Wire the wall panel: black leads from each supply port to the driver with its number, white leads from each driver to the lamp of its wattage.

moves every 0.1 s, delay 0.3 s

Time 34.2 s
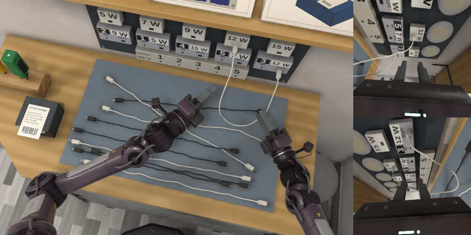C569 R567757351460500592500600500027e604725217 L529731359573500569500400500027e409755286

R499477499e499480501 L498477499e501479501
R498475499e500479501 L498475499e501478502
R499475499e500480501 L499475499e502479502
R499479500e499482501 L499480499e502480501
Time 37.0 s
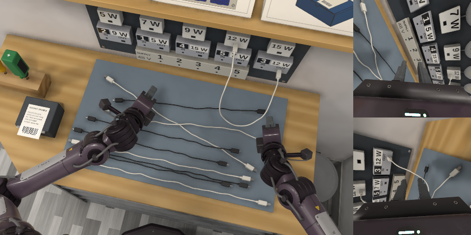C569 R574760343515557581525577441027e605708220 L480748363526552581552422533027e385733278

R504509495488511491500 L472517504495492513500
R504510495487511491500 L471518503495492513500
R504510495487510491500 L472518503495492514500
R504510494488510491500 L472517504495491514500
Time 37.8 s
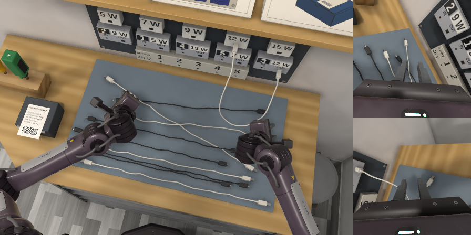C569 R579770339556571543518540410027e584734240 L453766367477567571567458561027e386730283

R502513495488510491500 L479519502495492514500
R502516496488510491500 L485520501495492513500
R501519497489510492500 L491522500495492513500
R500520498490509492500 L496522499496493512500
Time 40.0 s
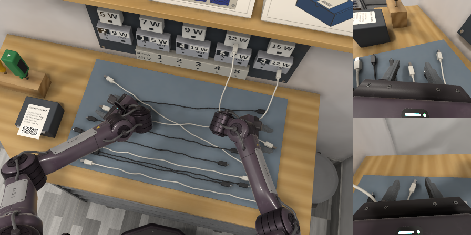C569 R582787336582557492490500400062e567735261 L438787369433558547557499582062e402731293

R501507499500505500500 L501507499500497500500
R501507499500504500500 L500507499500497500500
R501507499501503500500 L500507499500498500500
R500508499501503500500 L500508499500498500500
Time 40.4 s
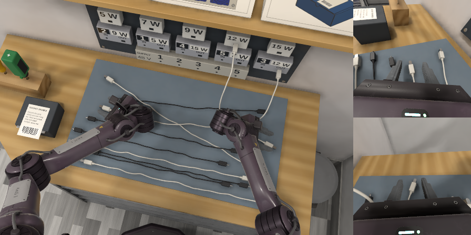C569 R582789336581557488485500401038e566734262 L438789369432558545555499584042e404731294

R500510498 L500510499
R500511499 L500511499
R500509499 L500508499
R499505499 L500505499
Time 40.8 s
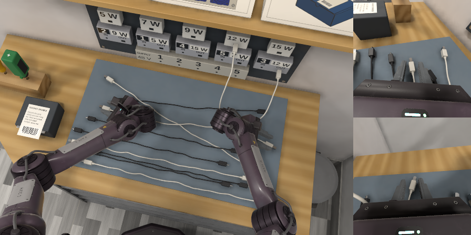C569 R583794336581557484480500402031e563734265 L438794369430557542552500586029e408732294

L499502499
hold
hold
R500500499500500501469 L500501499500500500471
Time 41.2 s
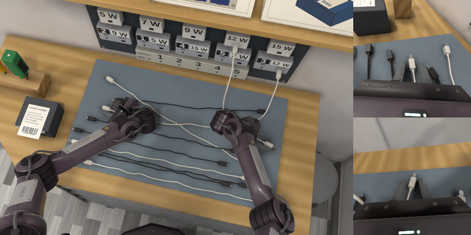C569 R583797336581557484480500402031e562733266 L438797369430557542552500586029e409733294

hold
hold
hold
hold
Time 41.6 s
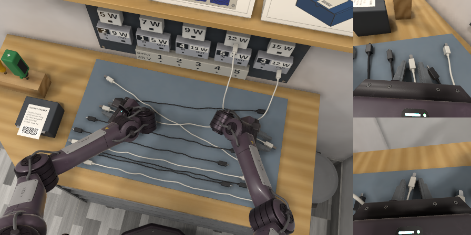C569 R583797336580557484480500402031e562733266 L438797369430557542551500586029e409733294

hold
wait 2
R499497499501499501500 L500497500501501498500
R499493499503498502500 L501493499501503496500
R498485499506496503500 L501486498502504494500
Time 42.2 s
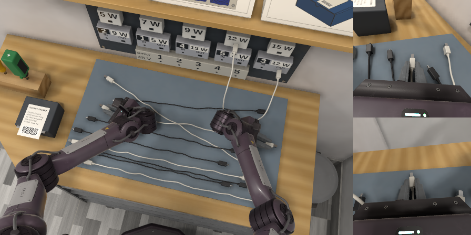C569 R583797336580557484480500402013e562733266 L438797369430557542551500586013e409733294

R497479498508494504500 L503480497504505492500
R496477499510492506500 L506477498505506490500
R495477500511491507500 L508478497505507488500
R494478501512490507500 L511481497505508487500
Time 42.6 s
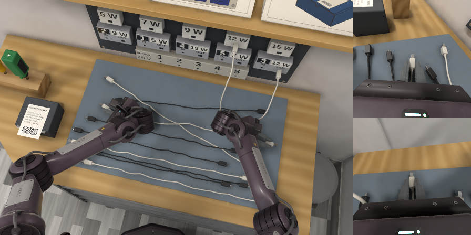C569 R582794337579560489484504401013e566735262 L439794369435560546554495584013e404732293

R493480501512489507500 L513483497506508487500
R493481501512489508500 L515484497506508487500
R493482502512490508500 L516485496505508487500
R492482502513490508500 L516485496506509487500
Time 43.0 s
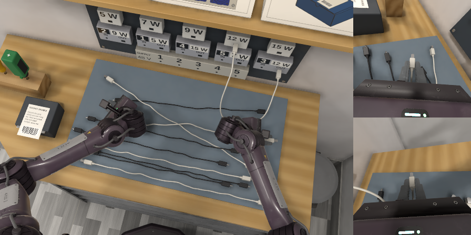C569 R579783337571569514498522402013e577737248 L443784368454567559561476575013e392730288

R492482501513490508500 L516485496506509487500
R493482501512489508500 L516485496506508487500
R493481501512489508500 L516485495506508487500e488498490
R492480501513490508500 L516484495505509487500e488498488
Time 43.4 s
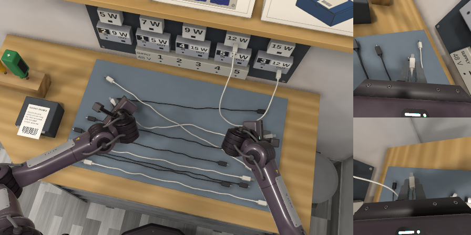C569 R576775338558572538510540409013e585734238 L450777367476568570564457564013e384728284

R491481501513489508500e525473480 L516484495506509487500e488496491
R492480502513489508500e523472480 L518485496506508486500e490495494
R493481502512489508500 L520487496505508486500
R496481504512489508500 L523489497506508487500
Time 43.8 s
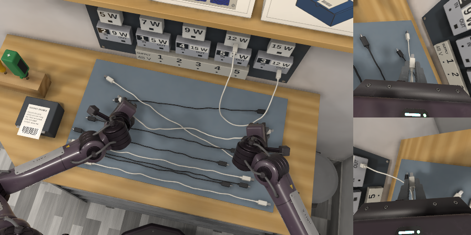C569 R572767339541569560517558421013e596724229 L458770365499564577561439551013e378726279

R498481506513489508500 L526492498506509487500
R499481508513489508500 L528493499506509487500
R500480508513490508500 L529494498506508486500
R500480507513490508500 L529494498506508486500
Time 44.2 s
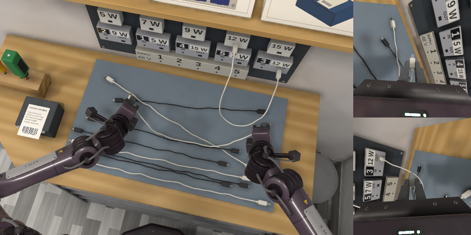C569 R570758340521560577521574436013e604711220 L468765364521555581552424538013e376725278

R500480507513489508500 L528493498505509487500
R500480507513489508500 L529493497505509487500
R499480507513489508500 L528494498506508487500
R499480507512489508500 L528493498506508486500
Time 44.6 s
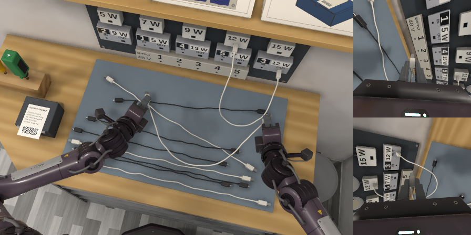C569 R570750344501545589519588456013e607703215 L481762364541541581539411524013e379728278

R499480506512489508500 L528492497506508486500
R499480505513490508500 L527493497506509487500
R500480506513490508500 L526493498506508487500
R500482509511491507500 L525492502505507488500
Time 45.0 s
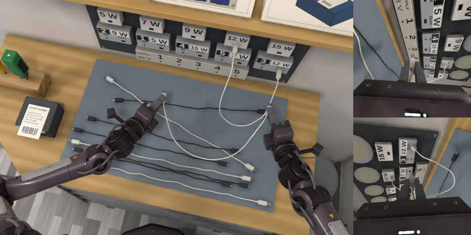C569 R570741348480527594513596476013e608701213 L494760364558523578522403512013e385733278

R502484514509492506500 L523493508504506490500
R504489523507494504500 L518495519503505494500
R505493530504497502500 L514498528502503496500
R506496535501499501500 L512499533
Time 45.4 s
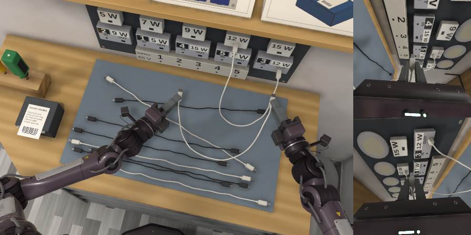C569 R571734352465507593504600494013e606706215 L506757364570505571505400502013e393737280

R507498536 L510499534
R506498532500500500500 L509498532
R504499526 L509498526
R503499519 L508498518
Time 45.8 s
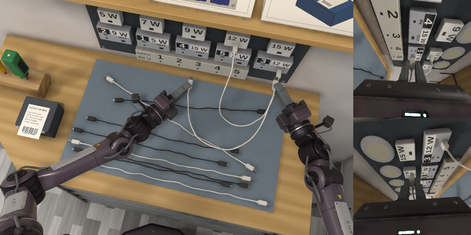C569 R574731366460500592500600500013e601716228 L513756378573499569499400499013e404737287

R502499512 L506498512
R501498506 L504499506
R500498503 L502499502
hold
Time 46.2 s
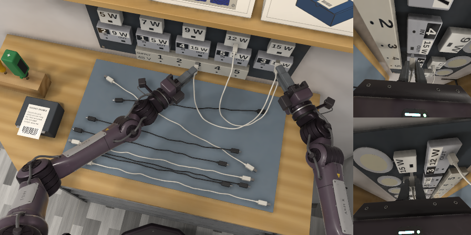C569 R576731377460500592500600500013e598718237 L517756389573499569500400499013e412735292

hold
hold
hold
L498499499
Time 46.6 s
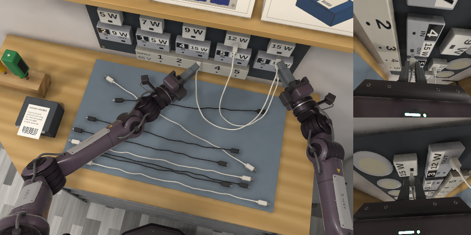C569 R576731379460500592500600500013e598718238 L518756390572499569500400499013e413735293

R498499499
L498499499
hold
R498499498
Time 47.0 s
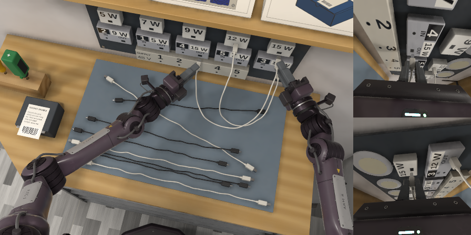C569 R576731379460500592500600500013e598718238 L518756390572499569500400499013e413735293

hold
hold
R500499502 L499500502
R501499505 L500500505
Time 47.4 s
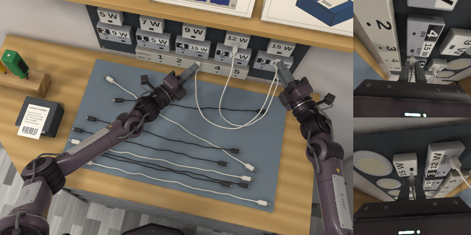C569 R576731379460500592500600500013e598718238 L518756390572499569500400499013e413735293

R501499505 L500500506
R501499504 L500499505
R500499504 L500498504
R499499504 L500498504
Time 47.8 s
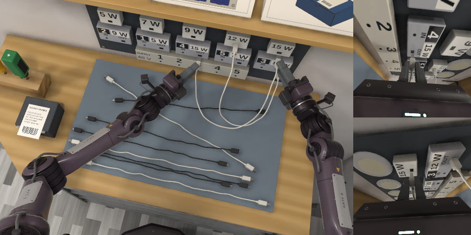C569 R577731381460500592500600500013e597718240 L518756392572499569500400499013e414735293

R499498504 L500499505
R500498505 L500499505
hold
R500499502 L499499503
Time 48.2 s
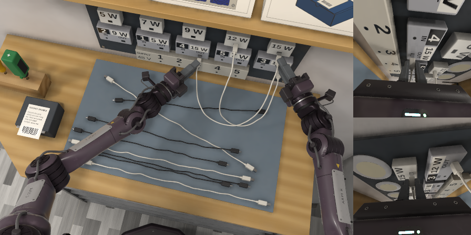C569 R577731383460500592500600500013e596718243 L519756394572499569500400499013e416734294

hold
hold
hold
hold
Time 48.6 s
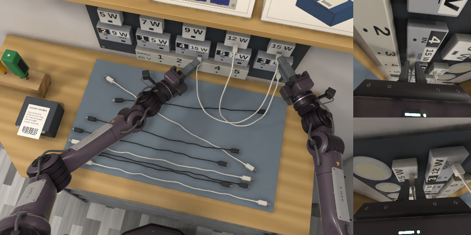C569 R577731384460500592500600500013e596718244 L519756395573499569500400499013e417734295

R500499504 L500499505
R501499508 L500499508
R501499510 L501499511
R502499513 L502499514
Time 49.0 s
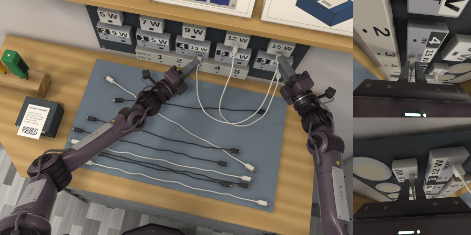C569 R577731384460500592500600500013e596718244 L519756395573499569500400499013e418734295

R502499513 L502499515
R502499512 L501499512
hold
hold
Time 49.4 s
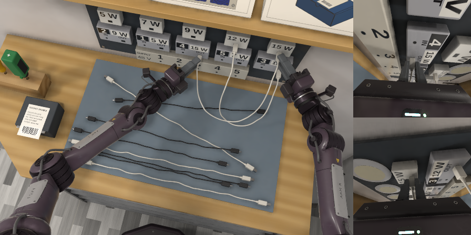C569 R578731386459500591500600500013e594718248 L519756397573499568500400499013e420733296

R501499507 L500499507
R500499502 L499499502
R499499499 L498499499
R499499497 L498499497
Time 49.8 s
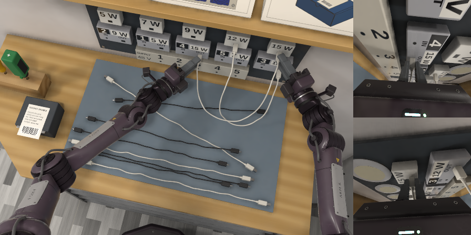C569 R578731386459500591500600500013e594718247 L519756397573500568500400500013e420733296

hold
hold
R498499498500501500514 L497499498500500500514
hold
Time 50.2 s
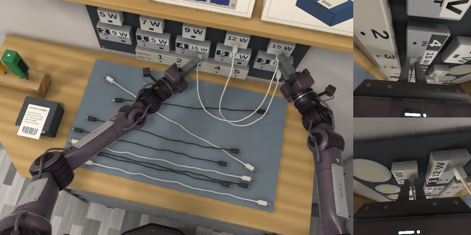C569 R578731386460500591500600500013e595718245 L519756397573499569500400499013e418733296

hold
hold
R499497498
hold
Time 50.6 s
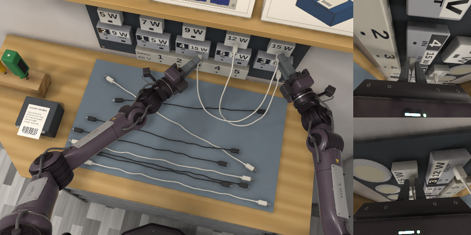C569 R578731386460500592500600500020e595719245 L519757397573499568500400500024e418733295

R499499499 L499499499
R500499496 L497498497
R501499491 L493499493
R502498483 L488499487
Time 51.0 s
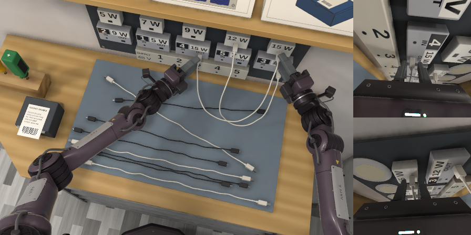C569 R578731385460500592500600500027e596719244 L519757396573499569500400500027e418734295

R502498476 L484498480e479501494
R496499468 L481499472
R488499462 L480499464
R479499457 L480499458
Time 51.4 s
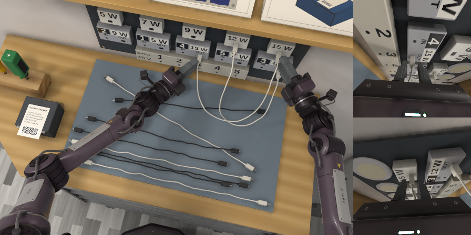C569 R579731381460500592500600500027e597718240 L517757393573499569500400500027e414734294

R475499456500500499500 L481500456500499500500
R476502460498501498500 L480501461499498502500
R479505467497502496500e508480479 L477502469498497505500
R483511476494504494500e507481487 L473505481496495508500
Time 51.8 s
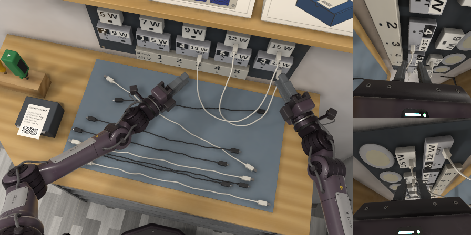C569 R575731365461500592500600500027e602715225 L509756378573500569500400500027e399736286

R488515484492506491500e505485493 L470507490495493511500
R491517489491507489500 L467507495495492513500
R492518491490508489500 L466508497494491514500
R492518491489508489500 L465508498494490514500
